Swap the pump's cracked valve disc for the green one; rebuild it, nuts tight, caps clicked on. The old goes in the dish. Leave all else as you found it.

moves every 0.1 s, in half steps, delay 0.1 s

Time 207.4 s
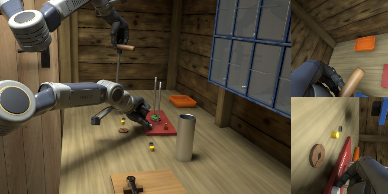C516 R507586465574567510486500599007t515531624i515561625m507544568r490540559l479540554e431543371 L475521510500600500441500419019t516475625i522436625m505446626r487446622l472443609e419508435

R496500502m500500497r500501498l500501498
hold
Rm500501497
R498498500i501493498r499501499l500501499
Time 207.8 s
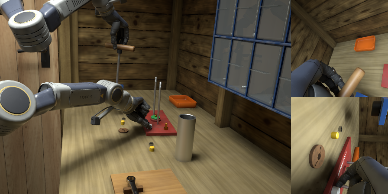C516 R506586466574567510486500599007t515531624i515561625m507544565r491541557l479541552e431543371 L475521510500600500441500419019t516475625i522436625m505446626r487446622l472443609e419508435

R498488500
R498470500
R498460506r500502499
R497462518
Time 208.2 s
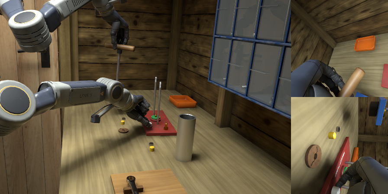C516 R506582466574567510486500599007t515531624i515561625m507545563r490542556l478541551e431542371 L475521510500600500441500419019t516475625i522436625m505446626r487446622l472443609e419508435

R497472536
R494484556
R496492564
R502496560
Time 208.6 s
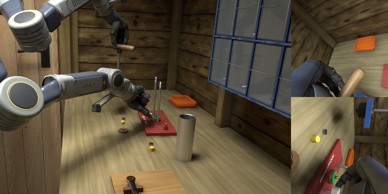C516 R506577475573567510486500599007t515531624i515561625m507545563r490543556l478541551e435541379 L475521510500600500441500419019t516475625i522436625m505446626r487446622l472443609e419508435

R510496546
R517498531
R521500519
R520502513
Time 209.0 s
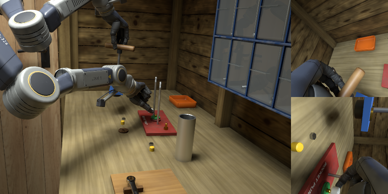C516 R509577484573567510486500599007t515531624i515561625m507545563r490543556l478541551e440537386 L475521510500600500441500419019t516475625i522436625m505446626r487446622l472443609e419508435

R516502509
R512500504
R504500502
hold
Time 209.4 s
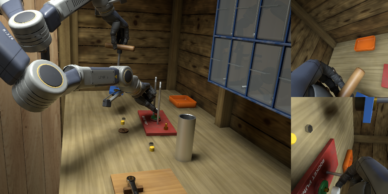C516 R513578486574567510486500599007t515531624i515561625m507545563r490543556l478541551e442534388 L475521510500600500441500419019t516475625i522436625m505446626r487446622l472443609e419508435

R498498500
hold
hold
R498500498
R498504498
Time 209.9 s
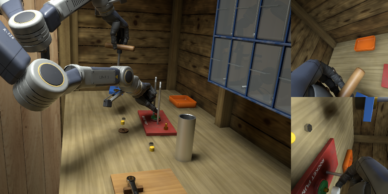C516 R513578486574567510486500599007t515531624i515561625m507545563r490543556l478541551e442534388 L475521510500600500441500419019t516475625i522436625m505446626r487446622l472443609e419508435

R498508498
R496512500
R496514500
R498512500
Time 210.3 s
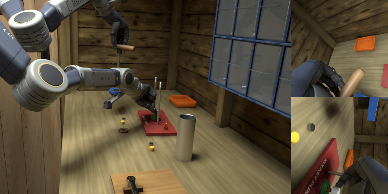C516 R513580486574567510486500599007t515531624i515561625m507545563r490543556l478541551e442535389 L475521510500600500441500419019t516475625i522436625m505446626r487446622l472443609e419508435

R498506500
hold
hold
Rt501504499i501496499
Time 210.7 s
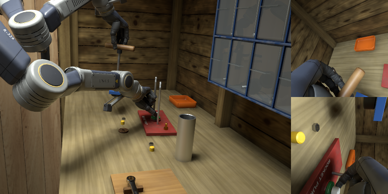C516 R513582486574567510486500599007t515531624i515561625m507545563r490543556l478541551e442535389 L475521510500600500441500419019t516475625i522436625m505446626r487446622l472443609e419508435

Rt499500500i500499500
Rt500498500i500502500
Rt500498500
hold
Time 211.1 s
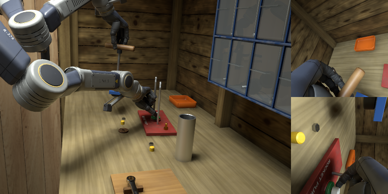C516 R513582486574567510486500599010t515529624i515563625m507545563r490543556l478541551e442535389 L475521510500600500441500419019t516475625i522436625m505446626r487446622l472443609e419508435

Ri500501500
R496490500i500502500m500500502r500499502l500499501
R494476500m500499505r500497503l500499503 Lt501487497i499502499
R496474498t500503501i500496501m499499511r500497510l501498508
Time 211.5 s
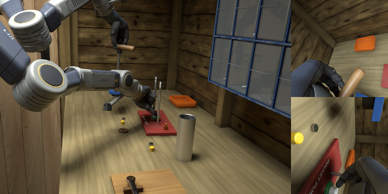C516 R513579486574567511486500599011t515529624i516565625m507544565r490542557l478541552e442535389 L475521510500600500441500419019t516475625i522436625m505446626r487446622l472443609e419508435

R498486498i500497501
Rt500504501i500495500l501499505
Rt500505500i500493499
Rt500505500i500493500
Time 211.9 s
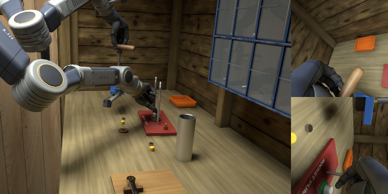C516 R513578486574567510486500599004t515533625i516560626m506544574r490540566l479539559e442535388 L475521510500600500441500419019t517475625i521436625m505446626r487446622l472443609e419508435

Rt500506500i501494500
Rt500505500i501494500 Lt499488497
Rt500505499i501495499
R498498498t500506500
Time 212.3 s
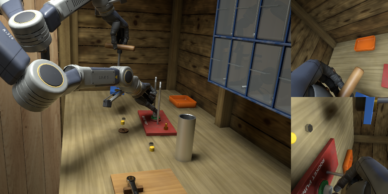C516 R513578486574567510486500599000t515539625i517552626m506544574r490540566l479539559e442535388 L475521510500600500441500419019t517475625i521436625m505446626r487446622l472443609e419508435

R500498494t500504499i500495499
R500498492t501509497i501490497m500500498r500500498l500500498
Rt501504498i501494498m500500497r500500497l500500497
Rt501504498m500500497r500500497 Lt498488497
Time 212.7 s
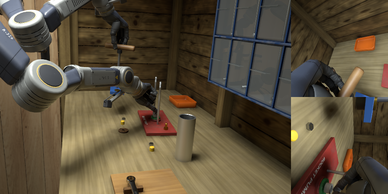C516 R513578485574567510486500599000t515540624i517551625m506544572r490540564l479539558e442535387 L475521510500600500441500419019t517475625i521436625m505446626r487446622l472443609e419508435

Rm500500497r500500497l500501498
Rm500500497r500501498l500501498
Rr500501498
R498502500t500504499
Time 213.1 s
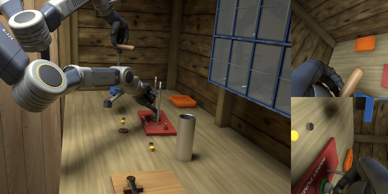C516 R513578485574567510486500599000t515540624i517551625m506544569r490541561l478540555e442535387 L475521510500600500441500419019t517475625i521436624m505446626r487446622l472443609e419508435

R498508500i501496499
R496512500
R496514500
R496520498
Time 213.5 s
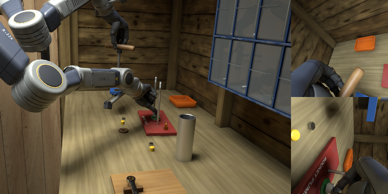C516 R513579485574566511486499599000t515539624i517551625m506544568r490541561l478540555e442535388 L474521510500600500441500419019t517475625i521436624m505446626r487446622l472443609e419508435

R496522498
R494524498i501497499
R496526498
R496528498t501504498i501498499 Lt497488497
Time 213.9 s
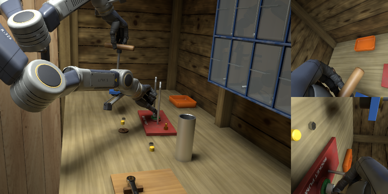C516 R513579486575565512486498599000t515539625i517550625m506544568r490541561l478540555e442535388 L474521510500600500441500419019t517475625i521436624m505446626r487446622l472443609e419508435

R496530496
hold
hold
Rt500505499i501496499
